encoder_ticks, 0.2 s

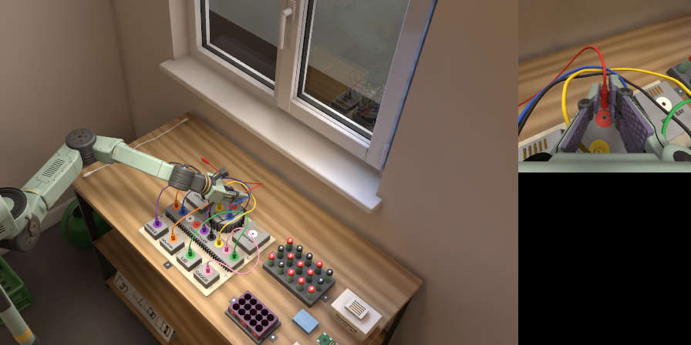R joints -33 91 89 104 132 58 -60, 870 -248 890, 72 -33 -62, -42 -91 0, 12. Torso joints 616. Base. Camera 74 -1058 2170, 52 47 -71, 71 -71 4
1678,3081,3066,3235,3551,2706,1365,12,616,0,0,2048

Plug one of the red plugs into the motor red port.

1672,3071,3074,3247,3567,2706,1357,10,616,0,0,2048
